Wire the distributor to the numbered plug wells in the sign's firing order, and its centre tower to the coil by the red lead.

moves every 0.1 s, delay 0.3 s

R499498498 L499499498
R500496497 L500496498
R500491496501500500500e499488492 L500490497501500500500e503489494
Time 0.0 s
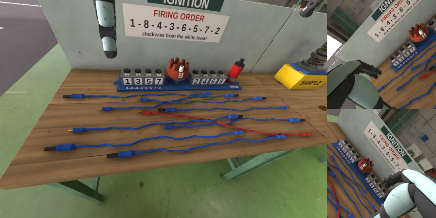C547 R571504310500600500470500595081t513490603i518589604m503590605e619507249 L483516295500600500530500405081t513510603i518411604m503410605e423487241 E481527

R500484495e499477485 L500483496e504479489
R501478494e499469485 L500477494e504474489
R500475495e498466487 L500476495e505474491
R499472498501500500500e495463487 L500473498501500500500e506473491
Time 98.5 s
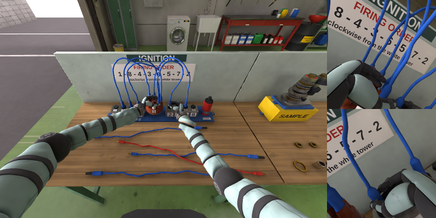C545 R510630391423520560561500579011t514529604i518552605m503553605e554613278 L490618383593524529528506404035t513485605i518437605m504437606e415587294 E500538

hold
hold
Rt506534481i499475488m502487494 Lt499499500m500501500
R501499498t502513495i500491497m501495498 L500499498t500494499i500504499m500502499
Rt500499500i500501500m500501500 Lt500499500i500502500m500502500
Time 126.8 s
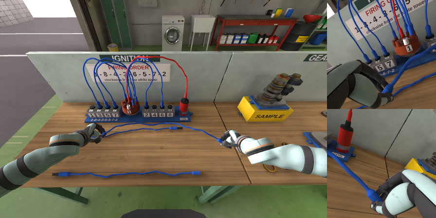C545 R567626324471594519543495590009t512529604i518550605m504551605e629561258 L426624333527592530540518410010t513473605i517450605m503452606e373588243 E500538

R482482509507510518500 L501479517511486482500
R480483508508511518500e494527503 L502482517510487481500
R479485508508511517500e491541500 L502485516510487481500
R478487508508511518500e486549499 L503486516510486482500t501485495i499508497
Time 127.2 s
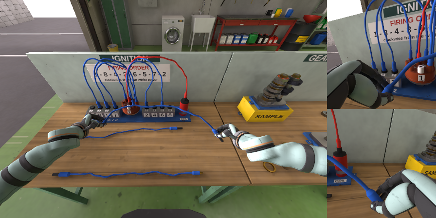C545 R559617330451580535558500581009t512529604i518550605m504551605e629563258 L426614342543575551563516424010t513473605i518451605m504452606e377595243 E500538

R477488508508511518500e479555498 L503486517510486482500t502483494
R476489507507510517500e471559497 L504487522510487482500t502482494i499509497
R475489506507510516500e464559496 L504487531510488483500
R478495504506507512500e464550494 L503495540508491488500
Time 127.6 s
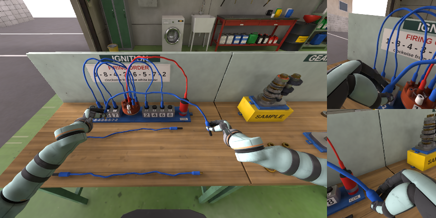C545 R549610334439559553570509571009t512529604i518550605m504551605e625579259 L428607351549553570580505441010t513473605i518451605m504452606e387607245 E500538

R484504502503503506500e473534492 L503507549504495495500
R491508500e482521492 L507512549505498499500
R496506499e489512493 L512511543508500500500
R499503498e493508494 L515508533509500500500
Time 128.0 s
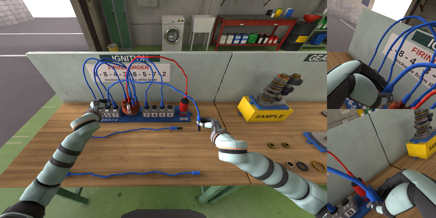C545 R539607337436542564575519563009t512529604i518550605m504551605e611603257 L429603367546533583588493453010t513473605i517451605m504452606e401615255 E500538

R499501498e494506495 L514505525508500501500
Re496505497 L510503515506500501500
L504500506
hold
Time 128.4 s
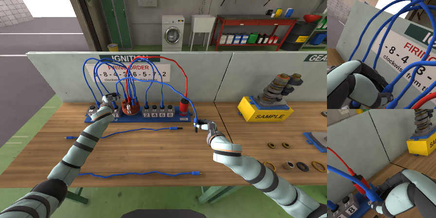C545 R537610337436541565576519563009t512529604i518550605m504551604e605610253 L434608385546523586589498454010t513473605i517451605m504451606e411613267 E500538

hold
Lt502487496i500506498m500506497
hold
hold
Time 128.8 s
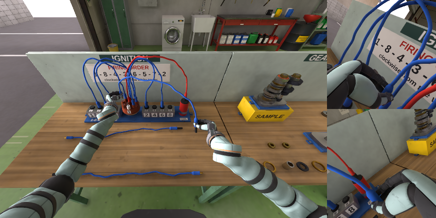C545 R537610337436541565575519563009t512529604i518550605m504551604e604612252 L436609389545520587589500454010t513473605i517451605m504451606e416613270 E500538

hold
hold
hold
L499502498503500501500
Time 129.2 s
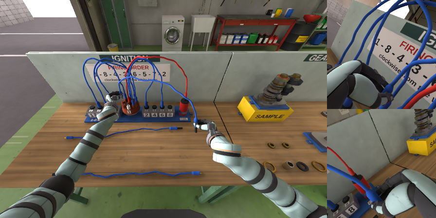C545 R537610337436541565575519563009t512529604i518550605m504551604e604612252 L436609389545520587589500454010t513473605i518450606m504451606e415613270 E500538

L498506498505500502500e510507495
L498507498505500501500e513508495
L498508498504500501500e512507495
L499507498t502485495i500508497m500507497e511505497
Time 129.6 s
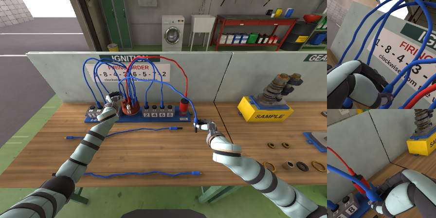C545 R537610337436541565575519563009t512529604i518550605m504551604e604612252 L435610389545518587589503454010t513473605i518450606m504451606e416614270 E500538

L500507498t502484495i500509497e510504498
L500506499t503482494i499510496m500508496e510503499
L500506499t502487496i499506498m500506497e509503500
L500503499t502486495i499507497m500507497e505502500
